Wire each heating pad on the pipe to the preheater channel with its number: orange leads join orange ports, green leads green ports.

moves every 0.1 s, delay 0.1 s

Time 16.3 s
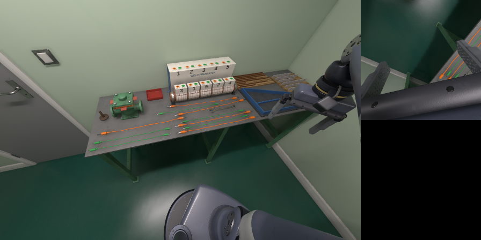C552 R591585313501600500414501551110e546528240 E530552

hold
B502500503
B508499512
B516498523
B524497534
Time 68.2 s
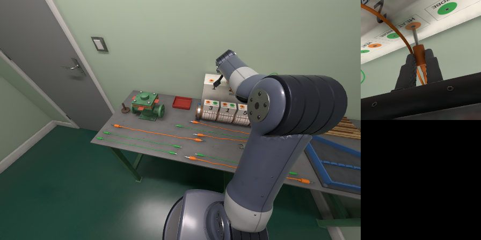C549 R569587415544556570415500553016e543536290 E512548

R501505499
R500505499
R500503499
hold
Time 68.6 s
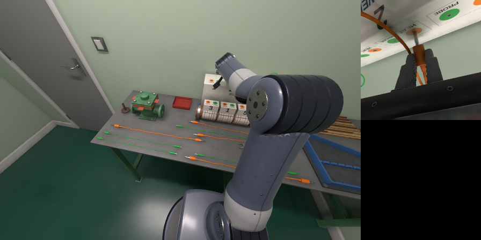C549 R569589415544556570415500553016e543537291 E512548

hold
R500508499
R500516499
R501518499
R501519500499500501500
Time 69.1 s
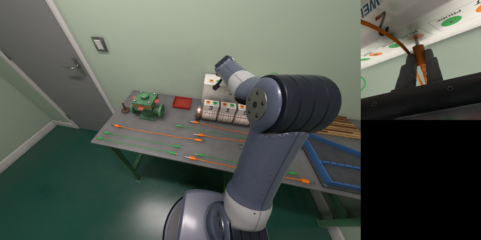C549 R569592415544556571415501553016e543537292 E512548

R501523500
R501522500
R501516500
hold
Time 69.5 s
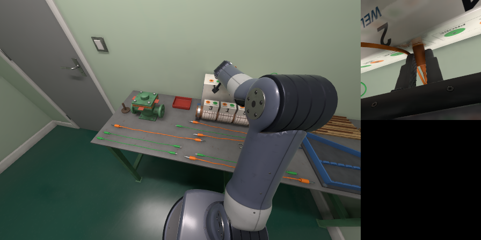C549 R570595416544554571415500552017e543538293 E512548

R501510500
R500505499
R500500499
R500497499
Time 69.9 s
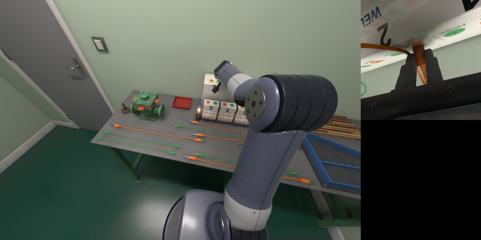C549 R569595415544555571415500552016e543537292 E512548

R500496498
R500496498500500500500
hold
hold
R500498498500500500512
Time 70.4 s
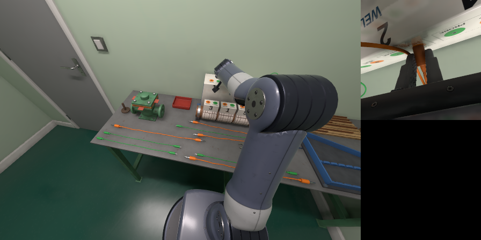C549 R570595415544556570415500553016e543537292 E512548

hold
R500491498
R499481498
R497471493
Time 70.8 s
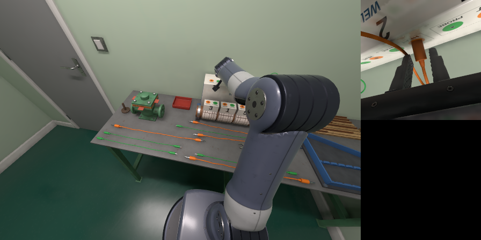C549 R569592415544556570415500553028e543537292 E512548

R494465488500500500497
R492467478498498501500
R492474469496495503500
R499483466493490504500
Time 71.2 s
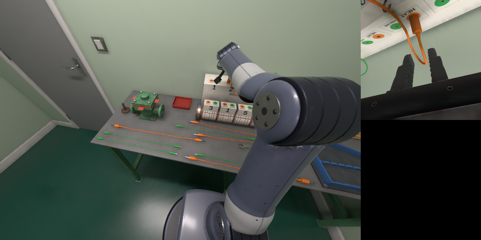C549 R566578408542558570414501551025e542534284 E512548

R506491467490487505500
R509494468488486505500
R508494467488486505500
R508493467488485504500
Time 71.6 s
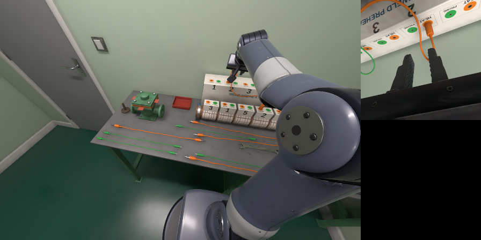C549 R569574394525571566406501534025e544531272 E512548

R509493467488485503500
R509492468487485503500
R509492467487486502500
R509492466487486501500
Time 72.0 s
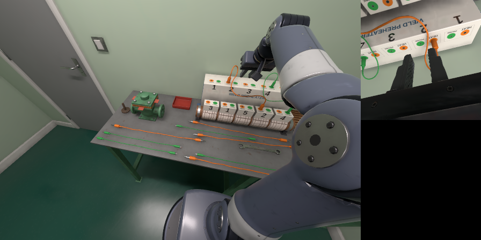C549 R573571380507583556401500512025e545530266 E512548

R510493466487486500500
R511494467487486500500
R512496467487486499500
R512498467487486498500
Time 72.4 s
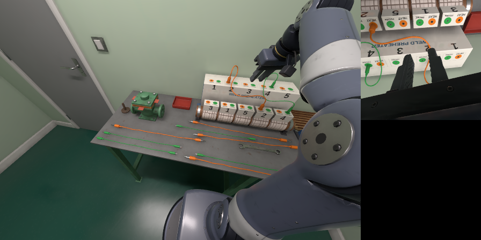C549 R577568365497592539400500491025e546530265 E512548

R512501468487486497500
R513504468487486497500
R514506469487486496500
R514509470487486495500
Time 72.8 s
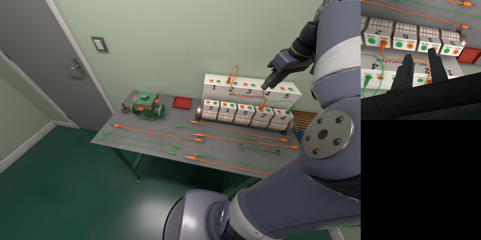C549 R582568351494598520405501470025e548530265 E512548

R514513470488486495500
R514516471488486495500
R515518472489486494500
R516521473489486493500
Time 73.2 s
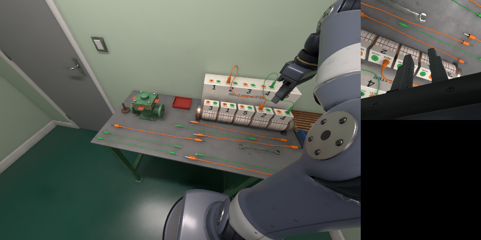C549 R588575339499600501413500450025e548530265 E512548

R516524473489486492500
R516528475490486492500
R516530476490486491500
R516533478491486491500
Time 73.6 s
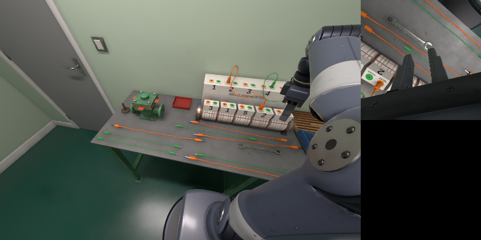C549 R595586327512598487426500432025e546529261 E512548

R517537479492486491500
R518539479492487490500
R518540479492487489500
R517541480493486489500
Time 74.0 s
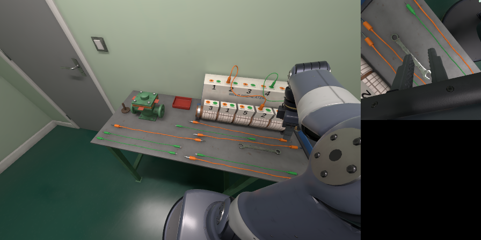C549 R603602318530593479442500418025e545529259 E512548

R517540480494486489500
R518540480495486488500
R519541481495486488500
R520543483496488489500
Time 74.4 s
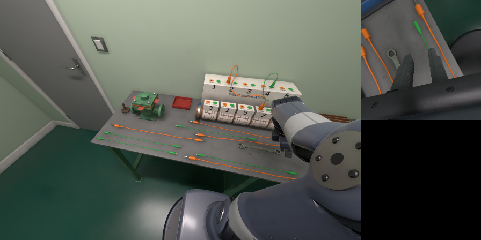C549 R611620310550584479461500408025e544529258 E512548

R522545485497490491500
R521542488498493494500
R518536492499496496500
R513526495
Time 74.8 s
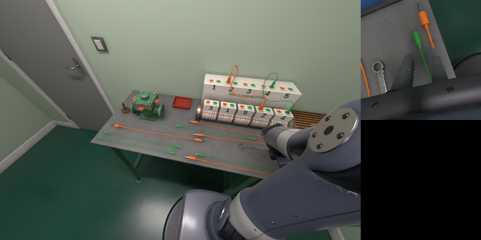C549 R619639304561577483474499403025e550530266 E512548

R509517497
R504508498
R501502499
hold
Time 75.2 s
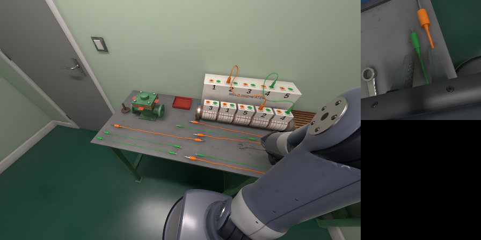C549 R622646302562577484475500403025e556532272 E512548

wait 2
R508502500500499500497
R516505499500497500500
R520510498500496500500
R520513498500497500500
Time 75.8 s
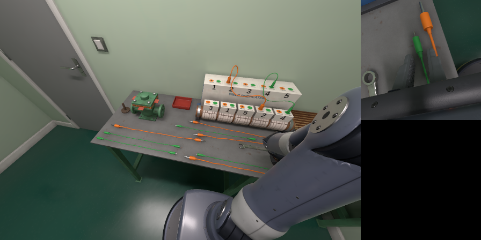C549 R626647302562577485477500403022e558532273 E512548

R514513499500498500500
R507511499
hold
R501501500
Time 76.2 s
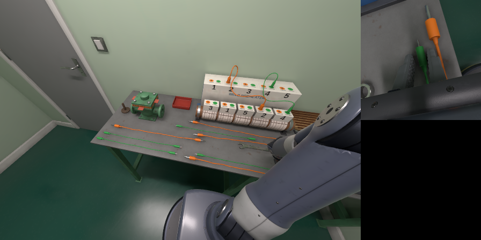C549 R632652302563577487480500402022e564535277 E512548

R501501500500500500478
hold
hold
hold
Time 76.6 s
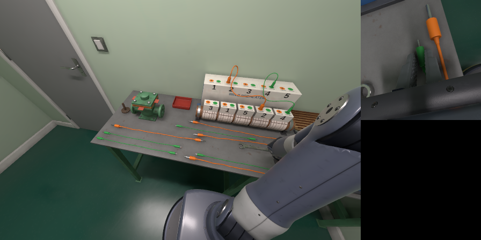C549 R632653302563577487480500402012e565535277 E512548

hold
hold
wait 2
R500493498
R500484498
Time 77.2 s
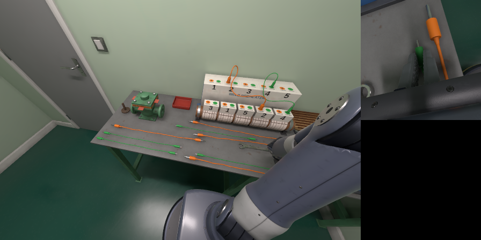C549 R632652302563577487480500402011e565535277 E512548

R499472500501501501500
R498464501501503503500
R495462502502507507500
R492466504503511510500
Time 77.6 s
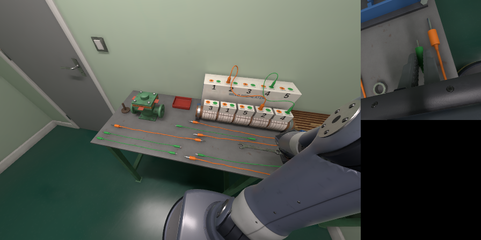C549 R632639302560579486477500403011e557532270 E512548

R491474506504513512500
R490483507504513513500
R490487507505513513500
R491487507506513512500
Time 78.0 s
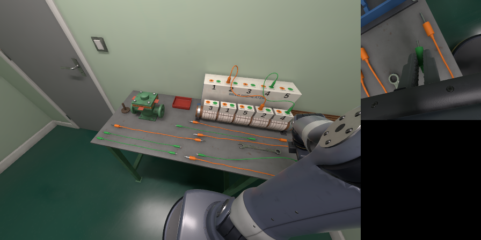C549 R628629305542589481458500409011e553530265 E512548

R491487506507513512500
R491487506507513512500
R491486508508513511500
R492486508508513510500
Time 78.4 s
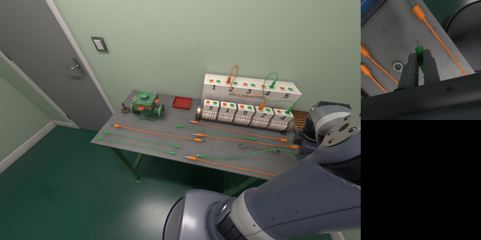C549 R624623308522596484441500419011e554530265 E512548

R492486508509513510500
R492486508509513510500
R492486509510514509500
R492486509510514509500
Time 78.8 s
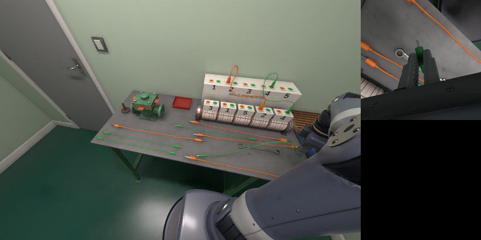C549 R620617311505600495426500433011e555530264 E512548

R492485509511513508500
R492485509511513508500
R493485510511513507500
R494485511512513506500
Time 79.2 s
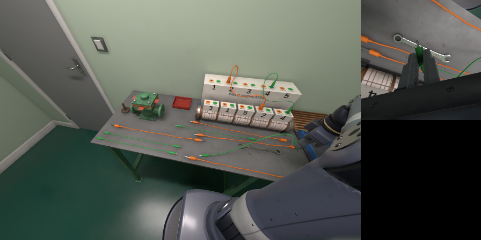C549 R617611315493599512414500449011e553530262 E512548

R495486514512513506500
R496487516512513506500
R497488520513513505500
R498488522513513504500
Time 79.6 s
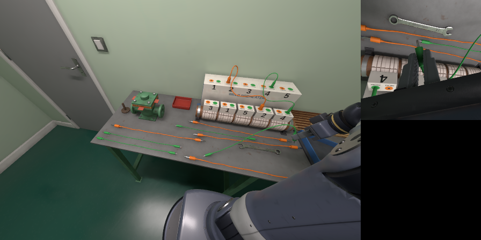C549 R615605322489594531405500467011e551530260 E512548

R500490526513513503500
R501491530513513502500
R503492536513514502500
R505494541513513501500
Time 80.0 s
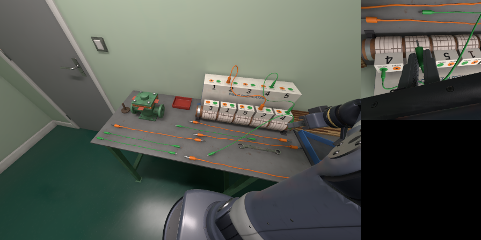C549 R615601334494586551401500487011e550529259 E512548

R508497548514513501500
R510500552514513500500
R511502555513513499500
R511505554512512498500
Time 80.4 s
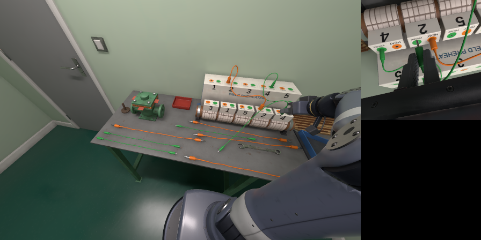C549 R618600356504574567400500507011e553530263 E512548

R510512546510510498500
R508519536508507499500
R505521523504504499500
R503519512
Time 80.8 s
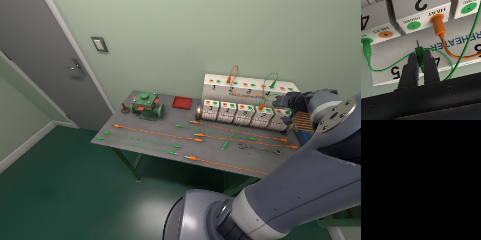C549 R622606374515565575402499520011e559533272 E512548

R501511504
R500503500501500500500
hold
hold
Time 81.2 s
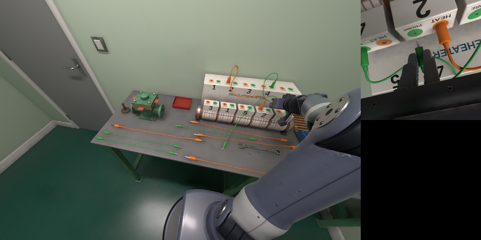C549 R622610376516564575402500521011e562534276 E512548

R500504500
R500508500
R500509500
R500506500
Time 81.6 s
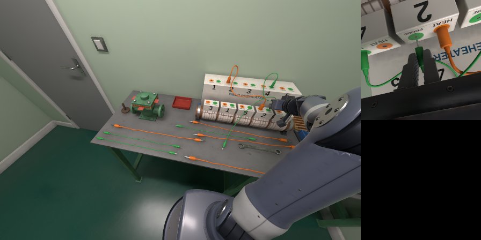C549 R622612376516564575402500521011e562534276 E512548

R500505499
R500504499
R500503499
R500502499499500500500
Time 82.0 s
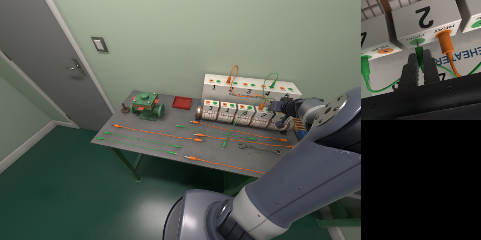C549 R623614376516563576402500521011e563535277 E512548

hold
hold
R500509500
R500516500
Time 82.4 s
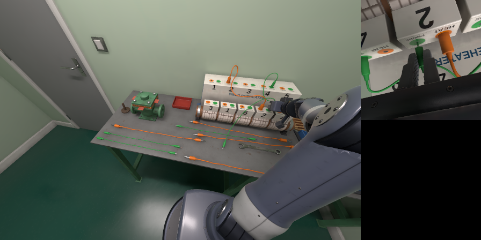C549 R623614376516564575402500521011e563535277 E512548

R501517500
R501519501497500501500
R501516500
R500515500497500501500
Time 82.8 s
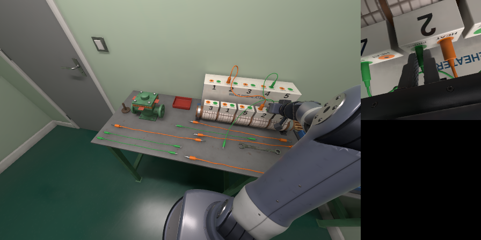C549 R623617377516563576402500521011e565535279 E512548

R500510500
R500505500
R500501499498500501500
R500498499
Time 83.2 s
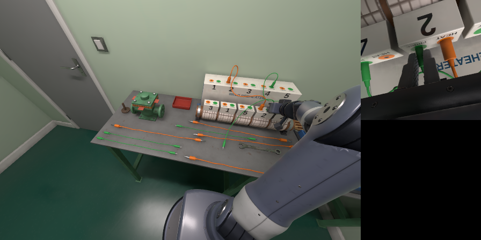C549 R623617376516563576402500521011e564535278 E512548

hold
hold
R500499499500500500512
R500499497
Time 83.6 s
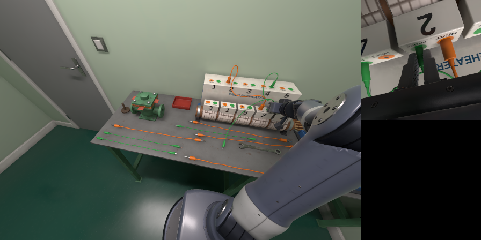C549 R623617376516564575402500520011e564535278 E512548

R498493490
R495487482499500500500
R488485473495501501500
R481487466491501502500
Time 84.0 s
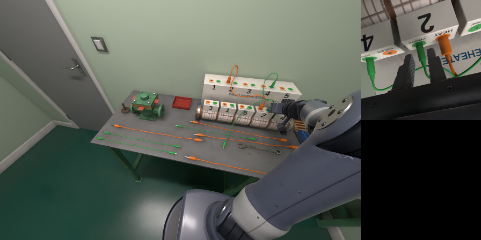C549 R621613371516565574402500521023e562534275 E512548

R475493464486501503500
R471498464483502504503
R470500464481503505500
R469501463481503505500
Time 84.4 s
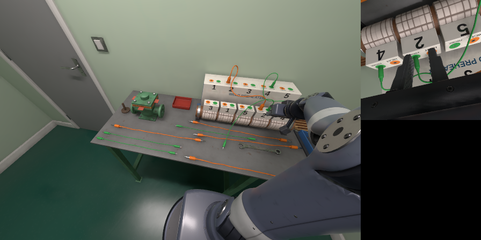C549 R610610356514580559403500523026e551530264 E512548

R469501465481502505500
R469501468481502505500
R471503472480502506500
R471504477480502506500
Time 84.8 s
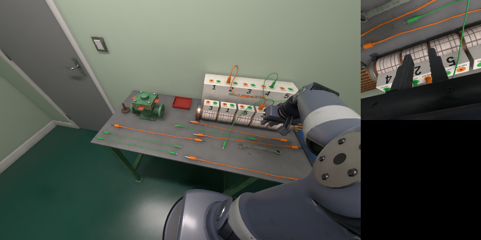C549 R597610341510594534404500527026e544529256 E512548

R472506484481502506500
R472509490482502506500
R473511497481502506500
R475513503481502506500
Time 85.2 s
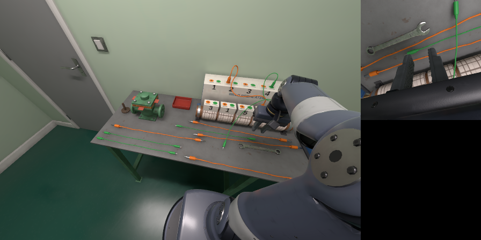C549 R585613335502600506405500531026e545529258 E512548

R476515511482502507500
R477517518483502507500
R478519524483502507500
R478522527482502507500
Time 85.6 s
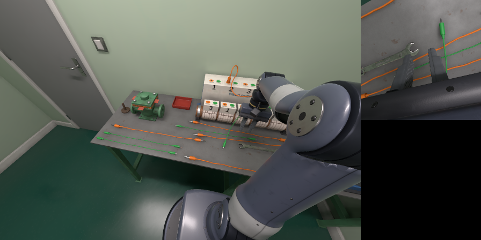C549 R574620341493598479406500534026e550532275 E512548

R478528525483502507500
R479534519485502506500
R483536508490502504500
R488536499494501503500
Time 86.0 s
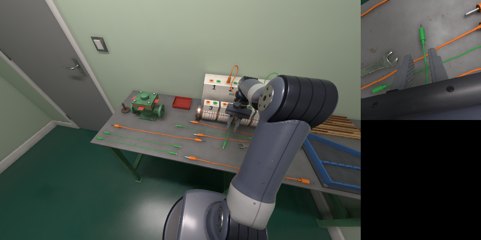C549 R564634350483588456407501537026e555543300 E512548

R494527494
R497518494
R499508496
hold
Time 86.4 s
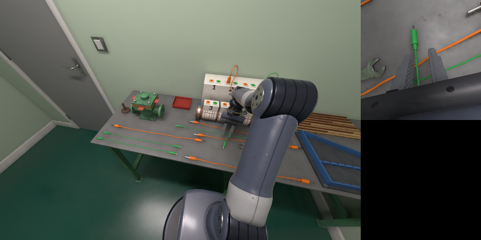C549 R562645349481586453407500537026e555547307 E512548

hold
hold
R500500497502501499497
R499500493505502498500
R499500489507503497500
